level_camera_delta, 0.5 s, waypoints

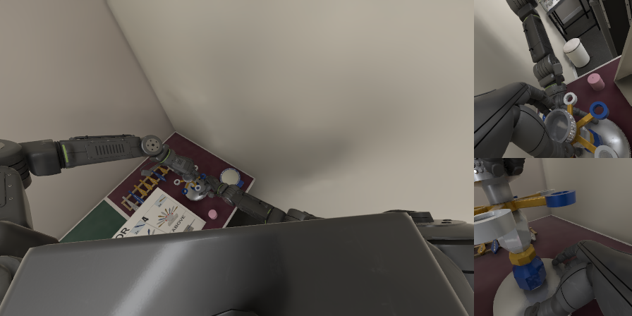R -177 756 258, -76 64 -12, -16 0 99, 47, tips 19 -1 105, 16 81 106, 5 37 61, -8 34 54, -18 33 49. L -201 613 254, -1 100 1, -97 -1 22, 43, tips 13 -8 105, 20 -64 106, 5 -64 105, -8 -33 55, -18 -32 50. Base. Head -5 61. Camera 782, 0 87 49, 100 0 0

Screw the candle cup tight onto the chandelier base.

R500505499499500499499t494499500i497498500m500500499r500500499l500500500 L499500498498646500481t501480497i499510498m500509498r500500497l501499498 B500500500
